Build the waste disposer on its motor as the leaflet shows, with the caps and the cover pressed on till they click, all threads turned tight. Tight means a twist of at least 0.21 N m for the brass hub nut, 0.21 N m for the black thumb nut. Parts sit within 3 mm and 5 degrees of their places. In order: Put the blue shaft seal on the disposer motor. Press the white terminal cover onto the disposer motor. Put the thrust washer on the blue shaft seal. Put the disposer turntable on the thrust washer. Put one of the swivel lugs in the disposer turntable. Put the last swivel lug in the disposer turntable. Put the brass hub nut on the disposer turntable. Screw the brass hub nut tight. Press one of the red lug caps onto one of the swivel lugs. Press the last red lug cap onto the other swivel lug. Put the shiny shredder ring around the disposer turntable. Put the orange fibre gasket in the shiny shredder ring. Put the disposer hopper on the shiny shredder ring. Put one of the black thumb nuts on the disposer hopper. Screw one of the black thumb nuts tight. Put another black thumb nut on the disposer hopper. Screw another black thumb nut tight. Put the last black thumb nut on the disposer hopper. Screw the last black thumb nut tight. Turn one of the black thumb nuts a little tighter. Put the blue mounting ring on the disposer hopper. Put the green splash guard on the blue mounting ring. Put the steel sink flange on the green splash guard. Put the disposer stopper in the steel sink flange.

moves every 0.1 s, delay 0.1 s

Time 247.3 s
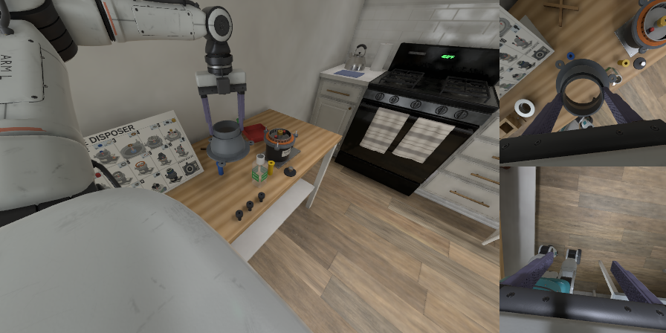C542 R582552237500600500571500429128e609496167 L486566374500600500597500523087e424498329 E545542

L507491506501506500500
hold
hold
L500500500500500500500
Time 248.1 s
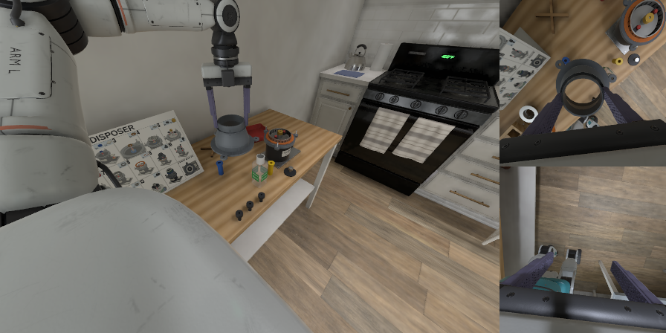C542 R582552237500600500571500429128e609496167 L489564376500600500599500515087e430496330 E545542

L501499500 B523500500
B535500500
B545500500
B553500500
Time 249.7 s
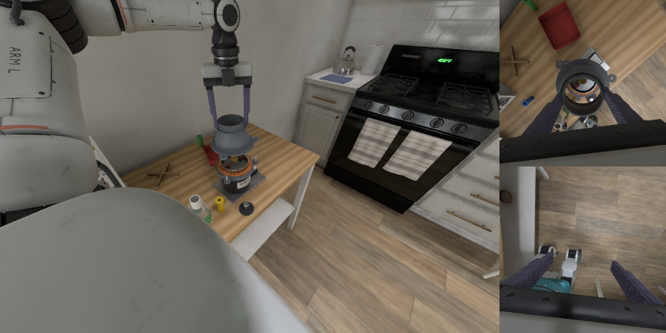C542 R582552237500600500571500429128e608496167 L489564376499600500599501515087e429495329 E545542

B500500500
hold
L501500500
L500499499500501499500
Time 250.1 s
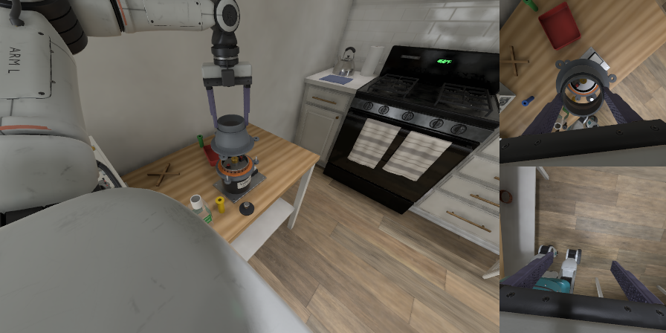C542 R582552237500600500571500429128e608496167 L489564376500600500599500515087e430496330 E545542

hold
hold
hold
hold
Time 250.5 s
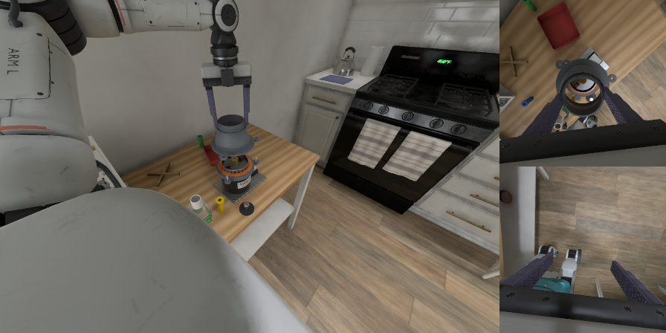C542 R582552237500600500571500429128e609496167 L489564376501600500599499514087e429496330 E545542

hold
L501500500
hold
L501499501500499500500
hold
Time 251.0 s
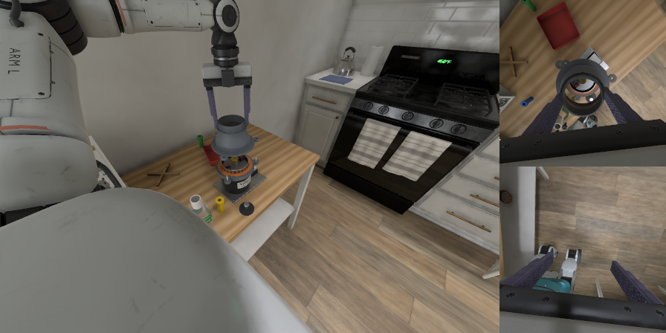C542 R582552237500600500571500429128e609496167 L489564376500600500599499515087e429496330 E545542

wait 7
L500500499
hold
L500499500501501501500
L500499500
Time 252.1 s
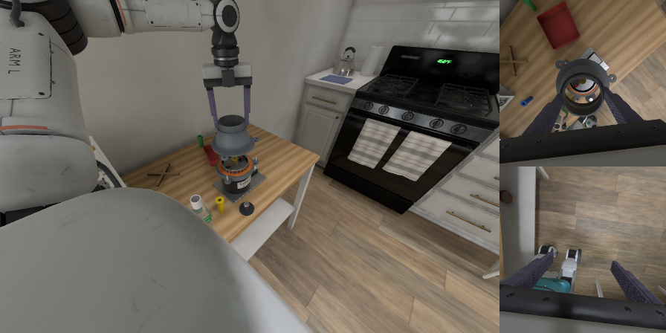C542 R582552237500600500571500429128e609496167 L489564376501600500599499515087e430496330 E545542

L500499500500500500500
hold
hold
hold
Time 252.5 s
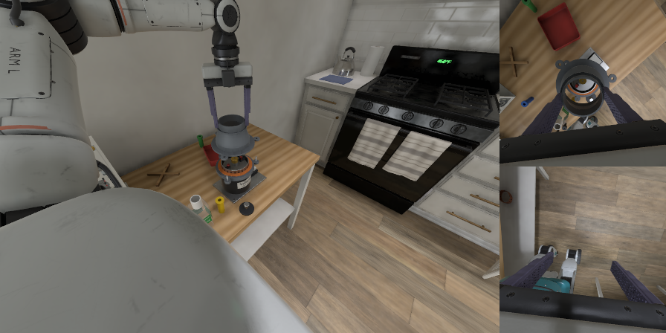C542 R582552237500600500571500429128e609496167 L489564376500600501599500515087e430496330 E545542

L500506499
L500514499
L500523500
L500529500
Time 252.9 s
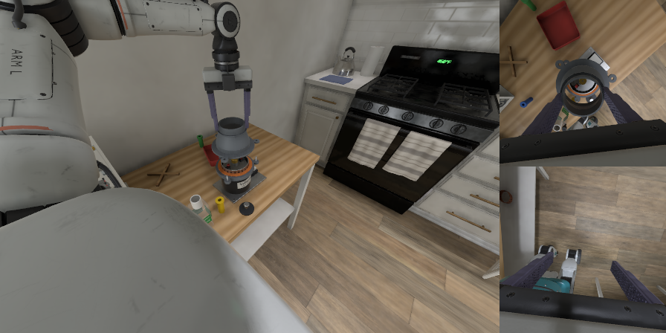C542 R582552237500600500571500429128e609496167 L489567376500600501599500515087e429497330 E545542

L500529500
L500523500
L500514500
L500507500
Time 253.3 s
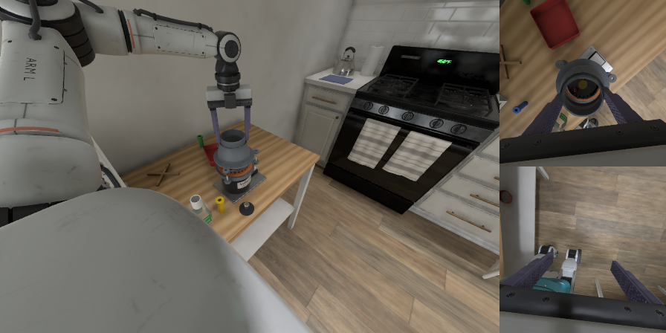C542 R582552237500600500571500429128e609496167 L489579376500600501599500515087e429500332 E545542

hold
hold
L500499500
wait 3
L500500500
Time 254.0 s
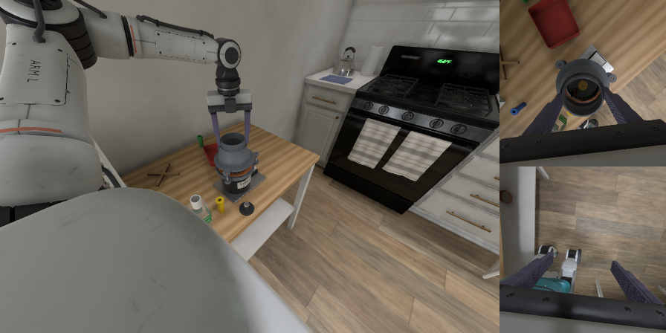C542 R582552237500600500571500429128e609496167 L489581376500600501599500515087e429501333 E545542

L500501500
L501502500
L501503500
L500504500
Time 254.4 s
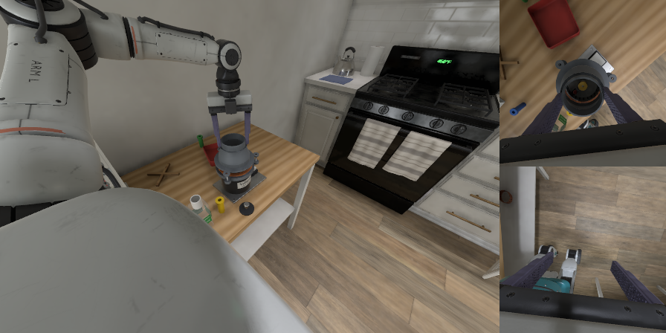C542 R582552237500600500571500429128e609496167 L489582376500600501599500515087e429501333 E545542

L500505500
L500504499
L500503499
L500502500
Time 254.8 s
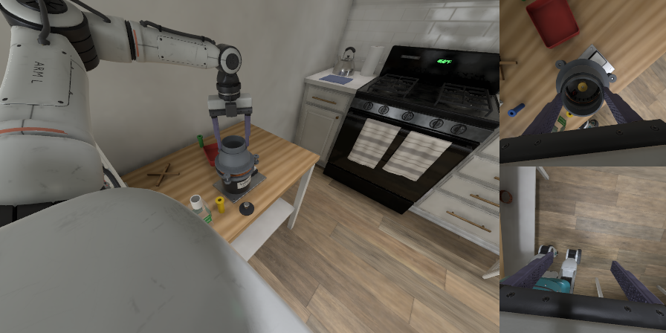C542 R582552237500600500571500429128e609496167 L489585376500600501599500515087e429502333 E545542

hold
hold
hold
L500501500
L500504500
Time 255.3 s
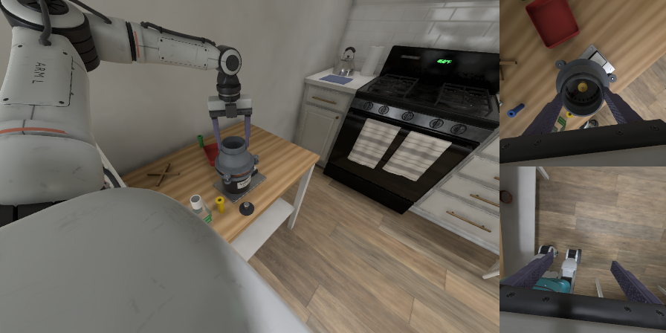C542 R582552237500600500571500429128e609496167 L489585376500600501599500515087e429502333 E545542

L500507499
L500508499
L500506500
L500503501
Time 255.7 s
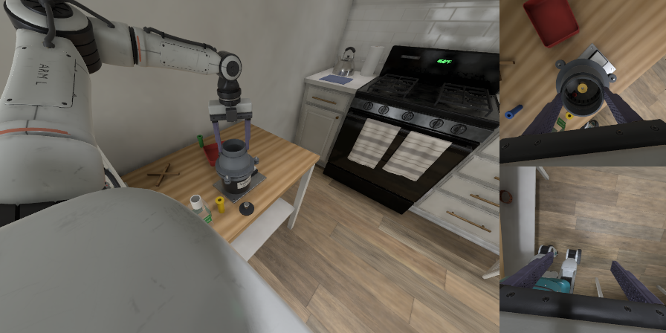C542 R582552237500600500571500429128e609496167 L489588376500600501599500515087e429503334 E545542

L500502500500500500500
hold
hold
L499502500500500500510
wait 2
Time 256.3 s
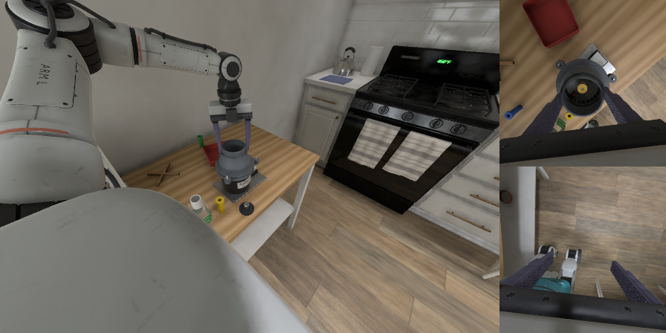C542 R582552237500600500571500429128e609496167 L490589376500600501599500515087e430503334 E545542

hold
L500502500
hold
L500498500
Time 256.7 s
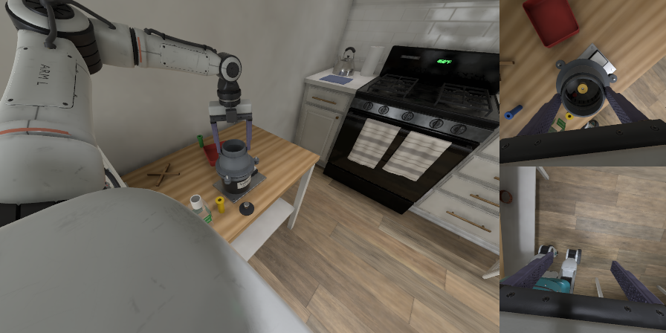C542 R582552237500600500571500429128e609497167 L489589376500600501599500515097e430503334 E545542

L500494500
L500483500
L500469500
L502465495
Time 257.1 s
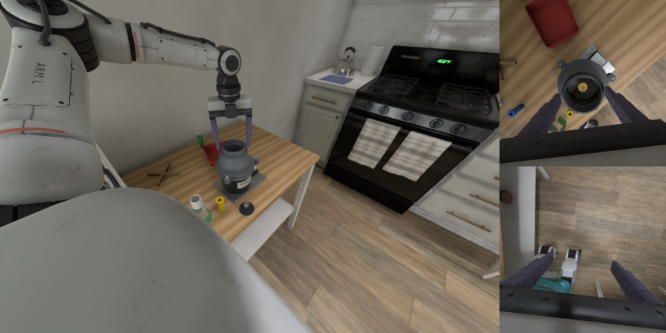C542 R582552237500600500571500429128e609496167 L489584376500600501599500515097e429502333 E545542

L504472487500501500500
L506488476499503500500
L509506463499504500500
L511518456500505500500
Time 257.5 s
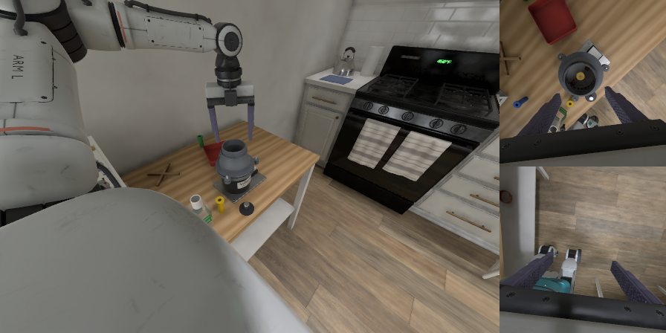C542 R582552237500600500571500429128e609496167 L491575368500600501599500512097e427499331 E545542

L512522454500505500500
L512522454499505500500
L512522454499505500500
L510519460499504500500
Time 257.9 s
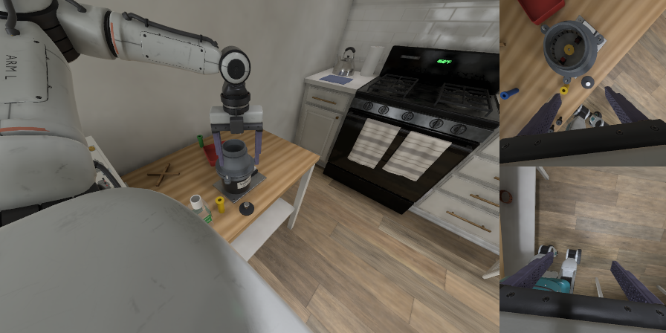C542 R582552237500600500571500429128e609496167 L497584348500600501600500504097e426499330 E545542

L507513471499503500500
L504507484
L502503494499501499500
hold
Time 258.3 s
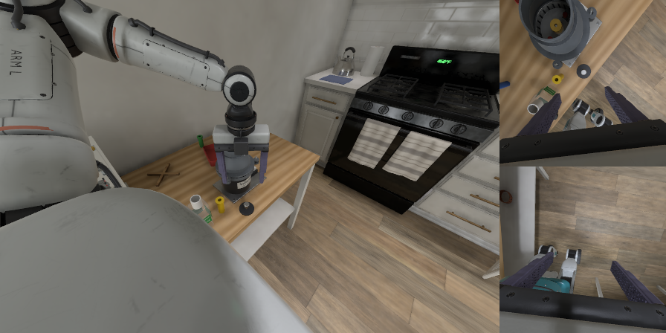C542 R582552237500600500571500429128e609496167 L499589337500600501600500500097e429497330 E545542

hold
hold
B493500500
B479500500
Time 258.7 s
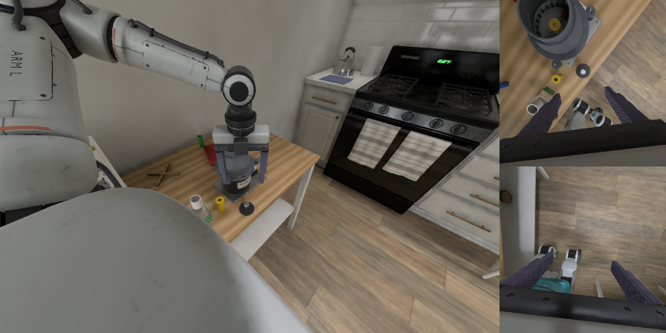C542 R582552237500600500571500429128e609496167 L499589337500600500600500500097e428497330 E545542

B465500500
B453500500
B446500499
B442500499
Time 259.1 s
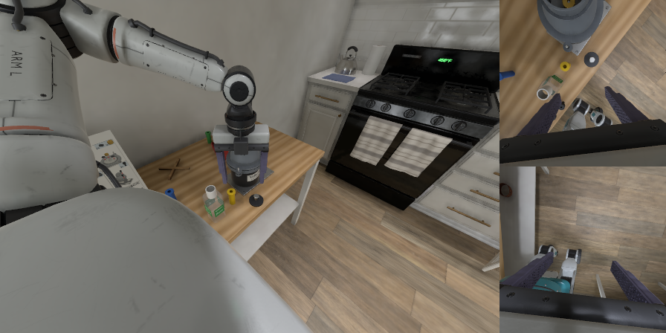C542 R582552237500600500571500429128e611496169 L499589337500600500600500500097e431497332 E545542

B443500500
B447500500
B455500500
B466500500
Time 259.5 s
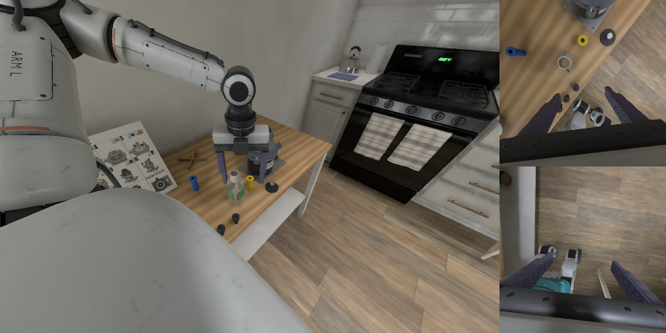C542 R583552237500600500571500429128e611497169 L499589337500600500600500500097e430497332 E545542

B480500500
hold
hold
hold
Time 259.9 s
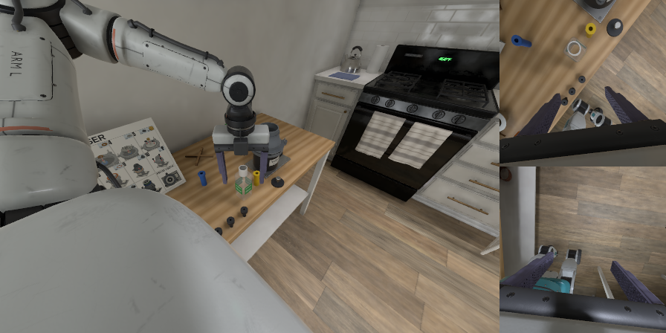C542 R583552237500600500571500429128e609497167 L499589337501600500600499500097e428497330 E545542

hold
hold
hold
hold
